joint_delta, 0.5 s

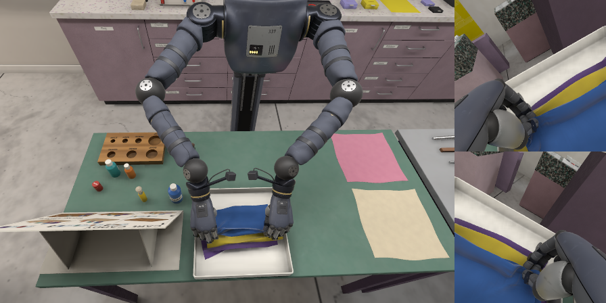R joints 68 36 -85 68 52 -37 51, 717 -202 36, 10 19 -98, 99 -1 10, 0, tips 16 47 121, 19 62 125, 4 60 124, -12 51 119, -28 58 110. L joints 79 4 -107 53 50 -39 78, 718 -33 37, 10 -19 -98, -99 1 -10, 0, tips 16 -47 121, 16 -60 125, 4 -55 123, -12 -51 121, -28 -55 109. Torso joints 742. Base. Camera 978 -198 826, -59 6 -80, 6 100 3

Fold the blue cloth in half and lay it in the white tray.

R489512506524452510535514t499483503i501502500m500505501r499513502l500508500 L499513496532445496550511t499516503i504497500m500492502r500488501l500491500 B500500500
